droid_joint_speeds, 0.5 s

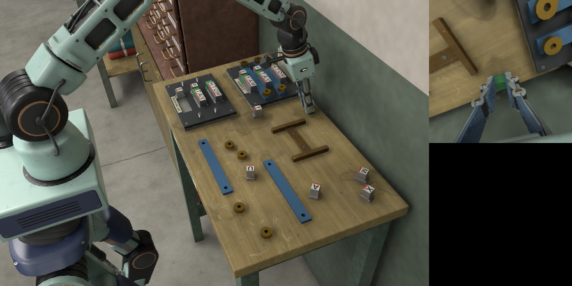R joints -12 54 -3 77 -4 36 24, 681 100 892, 23 -4 -97, 17 99 0, 20. Torso joints 408. Base. Camera 182 -706 1622, 19 71 -68, 94 -34 -9

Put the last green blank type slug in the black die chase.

[0.03, -0.24, 0.09, 0.16, -0.02, 0.08, -0.18, 0.89, 0.000, 0.000, 0.000, 0.000]
